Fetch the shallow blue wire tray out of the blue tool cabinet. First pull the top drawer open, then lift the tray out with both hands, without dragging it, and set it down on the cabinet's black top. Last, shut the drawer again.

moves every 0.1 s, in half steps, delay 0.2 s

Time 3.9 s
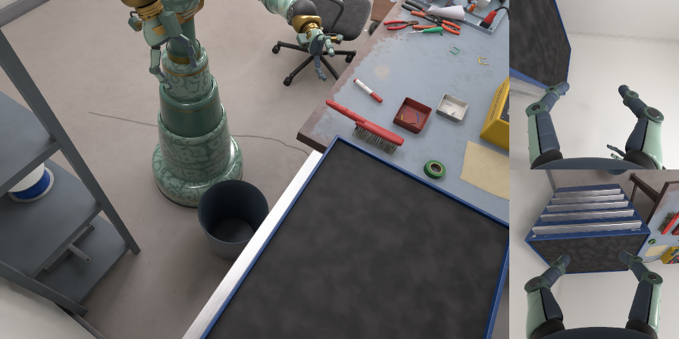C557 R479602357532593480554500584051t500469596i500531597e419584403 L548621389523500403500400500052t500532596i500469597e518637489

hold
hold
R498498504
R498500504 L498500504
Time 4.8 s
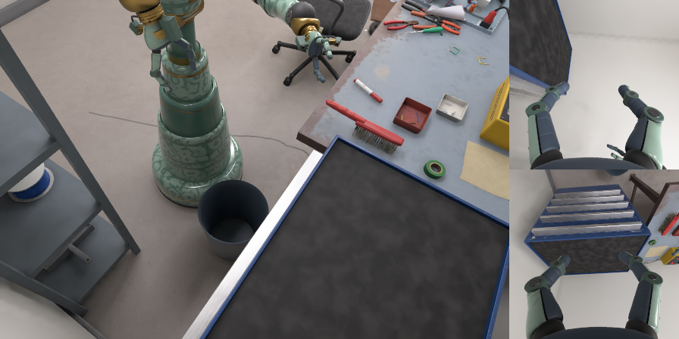C557 R479604357532593480554500584051t500469596i500531597e418585404 L547624390523500403500400500052t500532596i500469597e517640490

R498548504e503536501 L501548504e498546497
R498550504e503536501 L501550504e498546497
R499546506e503536501 L498546504e498544497
R499538506e506534501 L498538504e499542496
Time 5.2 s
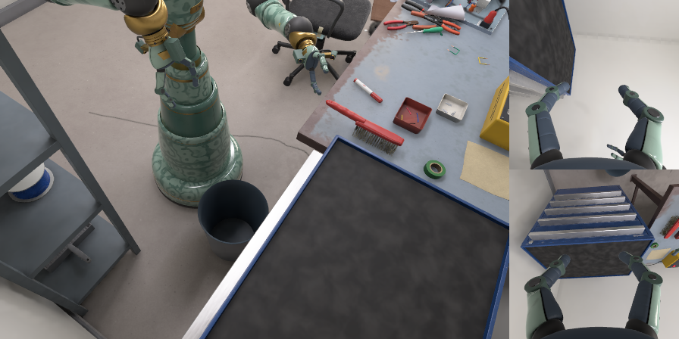C557 R479615357532593480554500584051t500469596i500531597e418591404 L548634390523500403500400500052t500532596i500469597e516650489

R498540504e507536500 L498540504e499542496
R499540503e507536500 L498540504e499542496
R499540503e506536498 L498540504e499542496
R499538506499500503500e506536498 L501538504e501540494
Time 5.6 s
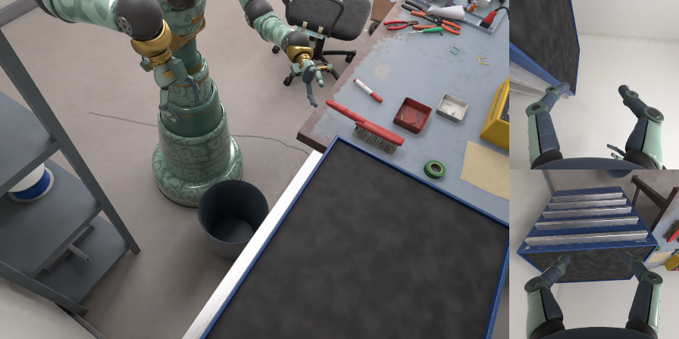C557 R479624357532593480554500584051t500469596i500531597e417599405 L548644390523500403500400500052t500532596i500469597e516660489

R499536506e506534498 L499536503e502540496
R499538503500500500500e504536499 L498538504e502542496
R499540503e503536501 L498538504e499544496
R498538504e504538499 L498538504e501544494
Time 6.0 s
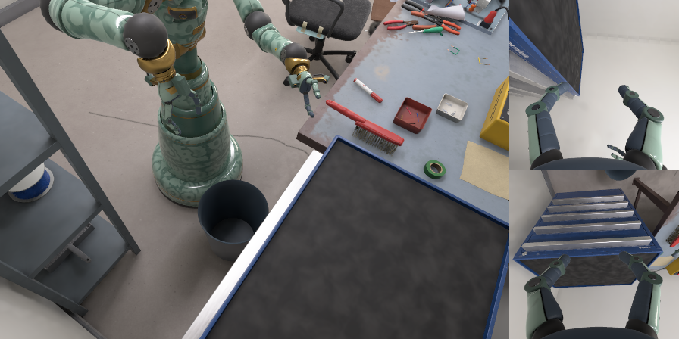C557 R479633357531593480554500584051t500469596i500531597e418607405 L548652390523500403500400500052t500532596i500469597e516670488

R499538506e504540499 L498540504e501544494
R499538506e504538499 L499538503e501544494
R498544504e503540498 L499542503e501546494
R498542504e504540499 L498540504e501546494
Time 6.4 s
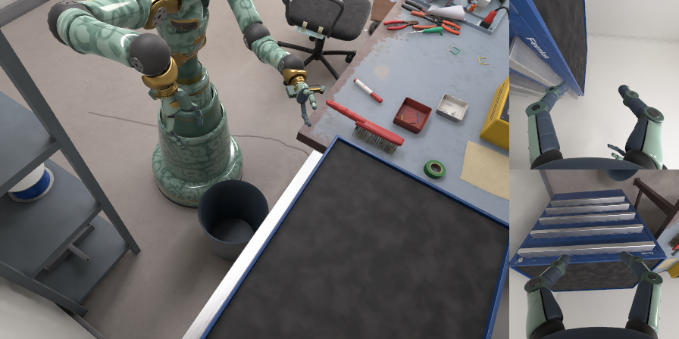C557 R479642357531593480554500584051t500469596i500531597e418616405 L548661390523500403500400500052t500532596i500469597e516680488

R499542503e503542498 L498542504501500502500e499546496
R499538503e504538499 L498538504e501544494
R498540504e504538499 L499540503e502546496
R499540506e503542498 L501542504e502548496
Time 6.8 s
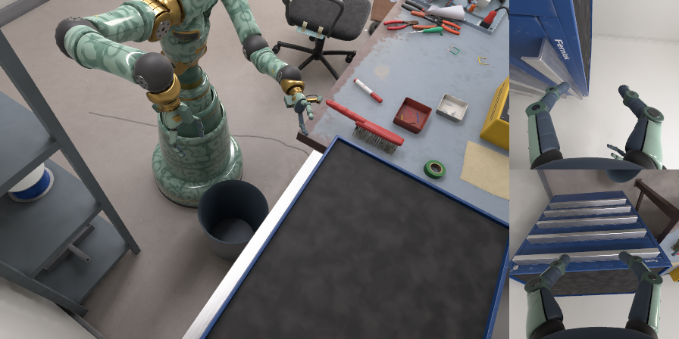C557 R479651357531593480554500584051t500469596i500531597e417625405 L548671390523501403501400499052t500532596i500469597e515691487

R499542506e503542498 L499542506e499548496
R498540504e503538498 L498538504e499546496
R498538504e504538499 L499538503e501544494
R498538504e504538499 L499536503e501544494
